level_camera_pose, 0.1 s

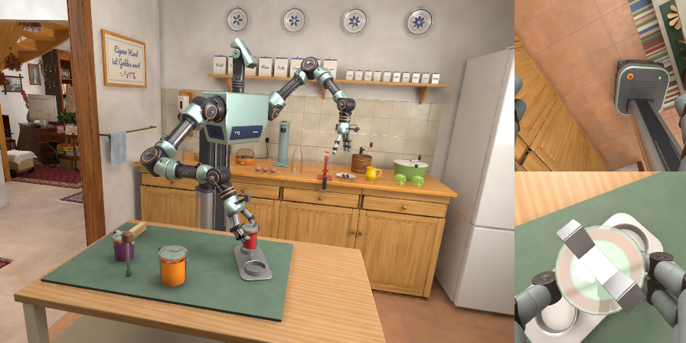R -4 479 1027, 51 81 -29, -50 0 -87, 45, tips 0 -32 145, 12 30 147, -12 30 147. L 456 258 1636, 0 100 0, -65 0 -76, 126, tips 0 75 145, 12 -74 147, -12 -74 147. Base. Camera 604, 1 24 97, 100 -5 0
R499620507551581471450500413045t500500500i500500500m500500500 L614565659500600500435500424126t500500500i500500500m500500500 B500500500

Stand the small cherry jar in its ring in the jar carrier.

R502620512552581471451500413030t500517495i500486497m500486497
